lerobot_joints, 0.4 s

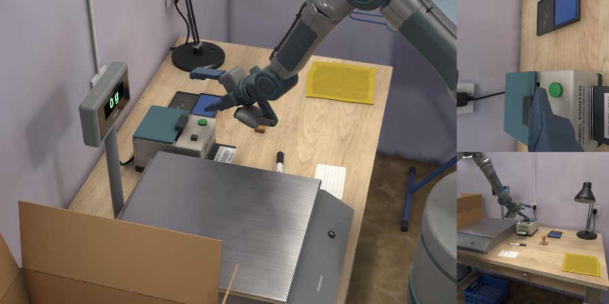R joints -22 52 101 0 -24 -90, 727 279 181, 73 29 -62, -58 -23 -79, 77. Torso joints 304. Camera -650 1007 1268, 68 -39 -62, -49 -87 0
{"j1.pos": -21.8, "j2.pos": 51.6, "j3.pos": 100.8, "j4.pos": 0.0, "j5.pos": -24.4, "j6.pos": -89.8, "grip.pos": 85, "t1.pos": 303.7}

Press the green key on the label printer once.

{"j1.pos": -21.8, "j2.pos": 42.8, "j3.pos": 111.5, "j4.pos": 0.0, "j5.pos": -26.2, "j6.pos": -89.8, "grip.pos": 100, "t1.pos": 303.7}
